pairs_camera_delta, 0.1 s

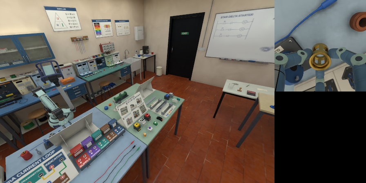R -825 434 1262, 6 85 52, 97 6 -22, 34, tips 0 -25 146, 21 13 146, -21 12 145. Base. Camera 1894, -7 -85 -52

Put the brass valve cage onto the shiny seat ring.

position x=-8 y=-36 z=-28 rotation rx=+0.1 ry=+0.0 rz=+0.1 grip=-15 thumb thumb_x=+0 thumb_y=+20 thumb_z=-10 index index_x=-25 index_y=-16 index_z=-15 middle middle_x=+24 middle_y=-12 middle_z=-14 | base forward=+0 left=+0 turn_left=+0.0
